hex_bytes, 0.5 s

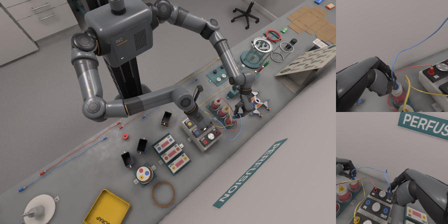R 226 744 277, 30 93 22, 61 -1 -80, 0, tips 17 43 123, 25 62 127, 6 34 114, -14 43 56. L 462 860 366, -28 92 -27, -60 6 80, 0, tips 16 -40 122, 25 -60 126, 6 -44 120, -14 -43 56. Base. Camera 1780, 5 92 40, 100 -6 0

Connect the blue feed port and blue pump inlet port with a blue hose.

800800800800800800FFF8008008008008008008008008008008008007B381F8BD81C7F380CFFF800800800800800800800800800800800800800800800
